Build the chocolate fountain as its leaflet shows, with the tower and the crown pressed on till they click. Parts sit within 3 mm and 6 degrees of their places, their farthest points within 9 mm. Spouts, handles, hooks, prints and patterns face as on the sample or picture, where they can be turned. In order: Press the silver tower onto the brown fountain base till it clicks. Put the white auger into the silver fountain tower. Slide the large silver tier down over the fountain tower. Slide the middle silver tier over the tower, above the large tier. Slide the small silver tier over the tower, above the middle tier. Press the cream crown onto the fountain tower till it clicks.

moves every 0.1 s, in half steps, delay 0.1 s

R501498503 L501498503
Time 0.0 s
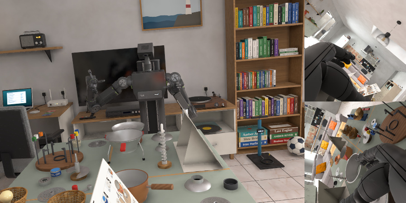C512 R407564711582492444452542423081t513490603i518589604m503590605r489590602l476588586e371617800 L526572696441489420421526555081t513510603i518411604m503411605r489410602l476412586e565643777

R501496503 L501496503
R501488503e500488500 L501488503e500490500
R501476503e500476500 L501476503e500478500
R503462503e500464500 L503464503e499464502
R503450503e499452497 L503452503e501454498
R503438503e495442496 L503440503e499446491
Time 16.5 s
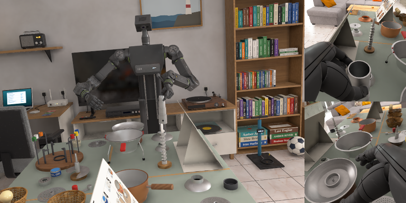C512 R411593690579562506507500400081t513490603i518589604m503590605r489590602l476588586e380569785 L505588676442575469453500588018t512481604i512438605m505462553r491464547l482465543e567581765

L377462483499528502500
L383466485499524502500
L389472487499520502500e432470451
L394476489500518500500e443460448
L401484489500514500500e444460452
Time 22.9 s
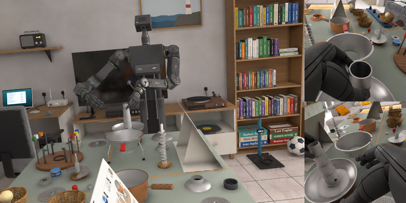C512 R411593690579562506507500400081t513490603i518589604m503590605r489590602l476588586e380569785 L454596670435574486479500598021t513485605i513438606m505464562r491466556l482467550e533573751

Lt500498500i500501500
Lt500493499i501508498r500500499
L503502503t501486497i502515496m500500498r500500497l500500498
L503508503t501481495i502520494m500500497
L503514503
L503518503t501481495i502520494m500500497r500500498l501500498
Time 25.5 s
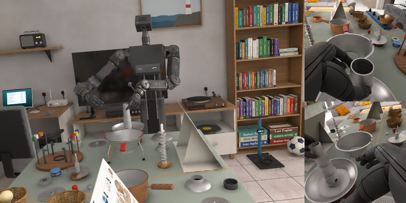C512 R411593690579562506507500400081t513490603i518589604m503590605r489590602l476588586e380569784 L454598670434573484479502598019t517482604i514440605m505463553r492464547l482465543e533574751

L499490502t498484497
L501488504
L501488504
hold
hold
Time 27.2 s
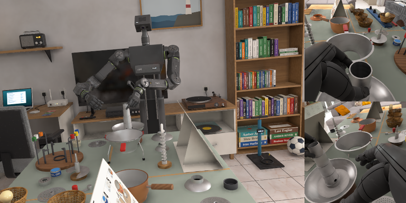C512 R411593690579562506507500400081t513490603i518589604m503590605r489590602l476588586e380569786 L454597670435574485479500598019t513482605i512440606m505463553r492464547l482465543e534573751

R571464546500496500500 Lt500501500i500499500
R592456559498494499500 Lt500501500i500498500
R604450567498492499500 Lt500502500i500498500
R608448569 Lt500503500i500498500
R594454560500494500500 Lt500508500i500493500m500501503r500500502l500501503
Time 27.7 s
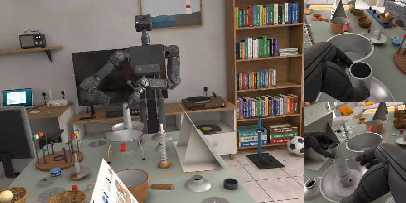C512 R426585700578562508510500400081t513490603i518589604m503590605r489590602l476588586e376568793 L454596670435574486479500598023t513485605i512436606m505463553r492464547l482465543e534573751

R575464547501494498500 L505500504t500508500i501491500m500501506r500501503
R547476530 L521494507i501493500m500501506r500502506l501502505
R524488516 L541486511m500500505l500501502
L562476516i500500499m500500504r500500503
L578470519500498500500r500500502l500500501
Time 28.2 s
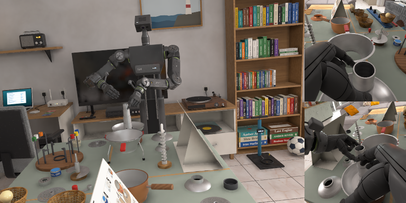C512 R438580707578561510513500401081t513490603i518589604m503590605r489590602l476588586e375567795 L457595671435574486479500598035t513493605i512428606m505464560r492466553l482467547e538575751

L586468521499494502500r500500502
L589466523499490502500e572510517
L593464524499480502500l500500501e568512522
L596460527499470502500r500500501l500500501e561514526
L600460528499462502500l500500501e551518531
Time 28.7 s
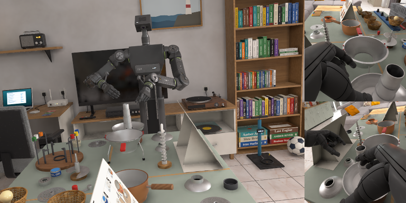C512 R438580707578561510513500401081t513490603i518589604m503590605r489590602l476588586e375567795 L475588675435574480472501596035t513493605i512428605m505464562r492466555l482467548e553578756

L602458529497456503500l501500501e545518531
L602458529497454503500l501500501
L598460528497454503500e539508523
L582464525499460502500l500500501e558476498
L550464520497472503500e594406451
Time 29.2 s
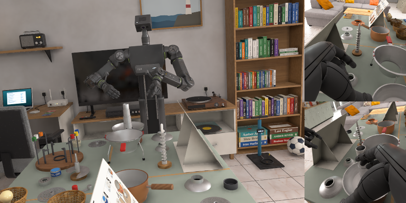C512 R438580707578561510513500401081t513490603i518589604m503590605r489590602l476588586e375567795 L495580680443572461445501583035t513493605i512428605m505464562r492466556l482467550e562580761

L547474517499476502500e625328419
L556482514500476500500e619294419
L575486516504470501500e595274434
L587478518503466503500e560266452
L586472520501464503500e533284469
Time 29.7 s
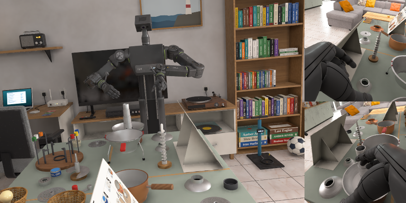C512 R438580707578561510513500401081t513490603i518589604m503590605r489590602l476588586e375567795 L505575683449571450431501572035t513493605i512428605m505464562r492466556l482467550e582542747

Re501502498 L577474515502468501500e511326485
L558480510502476501500e501386496
Re499498497 Le496438499
hold
L506498502501498498500
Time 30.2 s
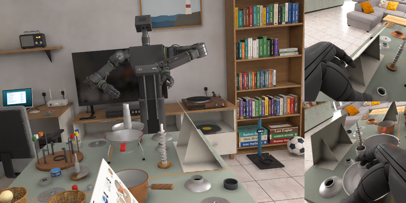C512 R438580707578561510513500401081t513490603i518589604m503590605r489590602l476588586e375567795 L517571685458570443419500559035t513493605i512428605m505464562r492466556l482467550e584519745

hold
hold
hold
B505498499
B514495497
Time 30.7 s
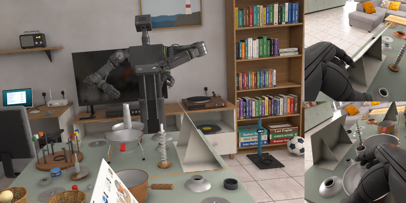C512 R438580707578561510513500401081t513490603i518589604m503590605r489590602l476588586e375567795 L517572685459571442419500559035t513493605i512428605m505464562r492466556l482467550e584519744

B524492495
B532489494
R497504495500500500500 B539487493
B545485491
B550483490
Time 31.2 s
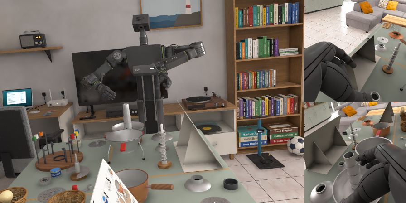C512 R430580692579561508511500401081t513490603i518589604m503590605r489590602l476588586e368567780 L509572669457571443420500560035t513493605i512428605m505464562r492466556l482467550e575519725

B554481489
R499498502 B555481489
B555481489
B553482490
L503496505 B550483490
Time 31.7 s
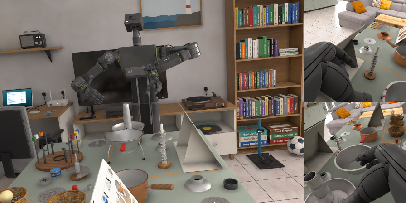C512 R414580666579561505507500400081t513490603i518589604m503590605r489590602l476588586e355567756 L491572640455571445423500564035t513493605i512428605m505464562r492466556l482467550e560519693

B545484491
B538486493
B531489494
B523493495
B514496497
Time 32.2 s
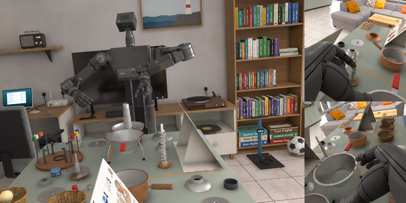C512 R401580648579561503504500400081t513490603i518589604m503590605r489590602l476588586e346567742 L478572619454571447425501566035t513493605i512428605m505464562r492466556l482467550e550519672

hold
hold
hold
hold
hold
